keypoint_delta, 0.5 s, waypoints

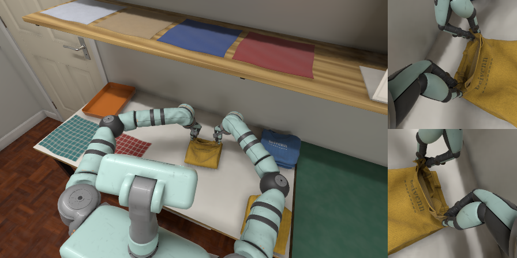R 159 760 619, 6 98 -19, -29 20 94, 0, tips 13 31 106, 18 42 106, 4 44 106. L 36 760 636, -13 98 -15, -65 -20 -74, 0, tips 13 -31 105, 18 -42 105, 4 -39 103. Base. Camera 1641, 4 74 67, 100 -5 0

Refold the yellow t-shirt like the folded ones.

R503526514502500496502500496t506544472i496472483m500485491 L504526511496500498496500498t506459474i495529482m501510494 B500500500
